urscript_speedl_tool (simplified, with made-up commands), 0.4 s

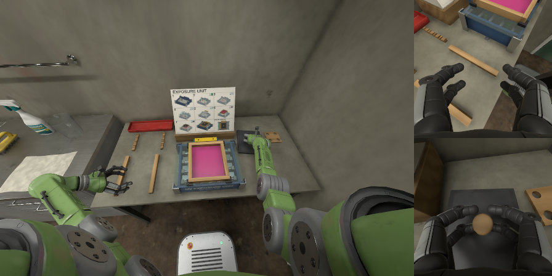R 320 783 643, 6 64 76, 100 0 -8, 12, tips 19 -14 130, 18 14 131, -18 16 133, -18 -17 132. L -406 661 274, 58 71 40, 57 0 -82, 70, tips 19 43 147, 18 -43 146, -18 -43 146, -18 43 146. Base. Camera 832, 0 78 63, 100 0 0

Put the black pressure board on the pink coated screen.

right: speedl(in_tool([0.049, 0.031, -0.145, 0.01, 0.00, -0.03]), a=5)
right: rq_move(231)
right: set_thumb([0.000, 0.000, 0.000])
right: set_index([0.000, 0.000, 0.000])
right: set_middle([0.000, -0.006, -0.004])
right: set_ring([0.000, 0.006, -0.005])
left: speedl(in_tool([0.000, 0.001, -0.001, 0.00, 0.00, 0.00]), a=5)
left: rq_move(114)
left: set_thumb([0.000, 0.000, 0.000])
left: set_index([0.000, 0.000, 0.000])
left: set_middle([0.000, 0.000, 0.000])
left: set_ring([0.000, 0.000, 0.000])
set_base([0.000, 0.000, 0.000])
